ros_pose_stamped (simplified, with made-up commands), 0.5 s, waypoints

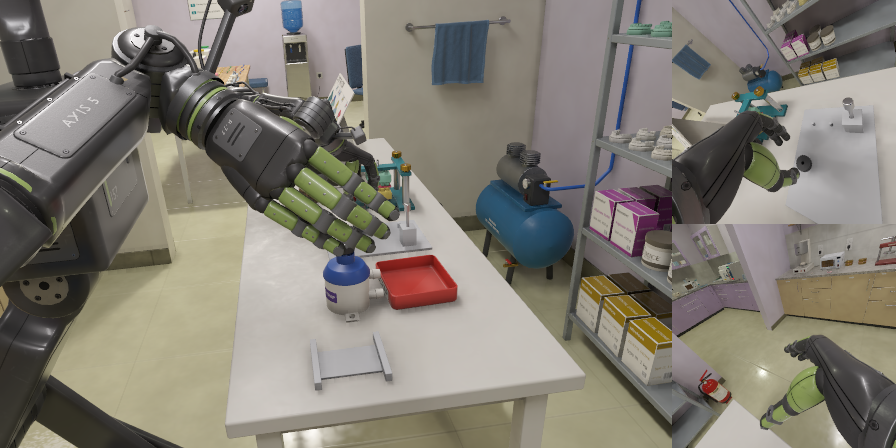R 418 -345 328, 73 18 -66, 24 -97 0, 96, tips 15 -12 123, 21 106 124, 4 106 125, -13 107 122, -28 104 102. L 517 255 92, 1 0 -100, -79 -61 -1, 44, tips 15 -17 124, 24 -77 126, 6 -76 126, -10 -40 66, -21 -39 60. Base. Camera 355 -784 497, 9 91 -41, 99 -13 -6
right_pose: {position: {x: 0.4184, y: -0.3448, z: 0.3279}, orientation: {x: -0.903, y: -0.112, z: -0.412, w: 0.051}}
right_gripper: {position: 0.0960}
right_thumb: {thumb_x: 0.0150, thumb_y: -0.0120, thumb_z: 0.1231}
right_index: {index_x: 0.0211, index_y: 0.1057, index_z: 0.1242}
right_middle: {middle_x: 0.0040, middle_y: 0.1064, middle_z: 0.1253}
right_ring: {ring_x: -0.0125, ring_y: 0.1067, ring_z: 0.1216}
right_little: {little_x: -0.0281, little_y: 0.1044, little_z: 0.1022}
left_pose: {position: {x: 0.5168, y: 0.2554, z: 0.0920}, orientation: {x: -0.898, y: 0.440, z: -0.005, w: 0.001}}
left_gripper: {position: 0.0441}
left_thumb: {thumb_x: 0.0151, thumb_y: -0.0172, thumb_z: 0.1244}
left_index: {index_x: 0.0236, index_y: -0.0765, index_z: 0.1258}
left_middle: {middle_x: 0.0062, middle_y: -0.0761, middle_z: 0.1256}
left_ring: {ring_x: -0.0096, ring_y: -0.0405, ring_z: 0.0664}
left_little: {little_x: -0.0213, little_y: -0.0387, little_z: 0.0599}
base: {forward: 0.0000, left: 0.0000, turn_left: 0.000}

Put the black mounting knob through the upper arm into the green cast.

right_pose: {position: {x: 0.4183, y: -0.3446, z: 0.3282}, orientation: {x: -0.903, y: -0.112, z: -0.412, w: 0.052}}
right_thumb: {thumb_x: 0.0149, thumb_y: -0.0120, thumb_z: 0.1231}
right_index: {index_x: 0.0211, index_y: 0.1056, index_z: 0.1242}
right_ring: {ring_x: -0.0126, ring_y: 0.1067, ring_z: 0.1216}
left_pose: {position: {x: 0.5129, y: 0.2584, z: 0.0226}, orientation: {x: -0.906, y: 0.424, z: 0.001, w: 0.002}}
left_gripper: {position: 0.0444}
left_thumb: {thumb_x: 0.0153, thumb_y: -0.0168, thumb_z: 0.1244}
left_index: {index_x: 0.0236, index_y: -0.0766, index_z: 0.1258}
left_middle: {middle_x: 0.0062, middle_y: -0.0762, middle_z: 0.1255}
left_ring: {ring_x: -0.0096, ring_y: -0.0405, ring_z: 0.0665}
left_little: {little_x: -0.0211, little_y: -0.0386, little_z: 0.0600}
base: {forward: 0.0000, left: -0.0001, turn_left: 0.000}
